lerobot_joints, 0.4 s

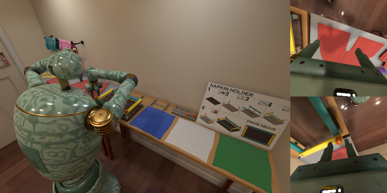R joints 117 -4 -86 100 125 -100 63, 401 129 112, 6 17 -98, -95 32 0, 36. L joints 125 74 -81 118 164 -143 104, 432 356 190, 0 0 -100, 0 100 0, 110. Torso joints 173. Base. Camera -167 -610 687, 73 39 -57, 47 -88 0
{"right_j1.pos": 116.6, "right_j2.pos": -3.6, "right_j3.pos": -86.1, "right_j4.pos": 99.6, "right_j5.pos": 125.1, "right_j6.pos": -99.7, "right_j7.pos": 63.3, "right_grip.pos": 33, "left_j1.pos": 125.0, "left_j2.pos": 73.8, "left_j3.pos": -81.2, "left_j4.pos": 117.7, "left_j5.pos": 163.9, "left_j6.pos": -143.1, "left_j7.pos": 103.9, "left_grip.pos": 100, "t1.pos": 173.1, "forward.pos": 0.0, "left.pos": 0.0, "turn_left.pos": 0.0}

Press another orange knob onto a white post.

{"right_j1.pos": 118.2, "right_j2.pos": -2.9, "right_j3.pos": -85.3, "right_j4.pos": 100.3, "right_j5.pos": 127.1, "right_j6.pos": -100.2, "right_j7.pos": 63.7, "right_grip.pos": 33, "left_j1.pos": 125.0, "left_j2.pos": 73.8, "left_j3.pos": -81.2, "left_j4.pos": 117.8, "left_j5.pos": 163.9, "left_j6.pos": -143.1, "left_j7.pos": 103.9, "left_grip.pos": 100, "t1.pos": 173.1, "forward.pos": 0.0, "left.pos": 0.0, "turn_left.pos": 0.0}
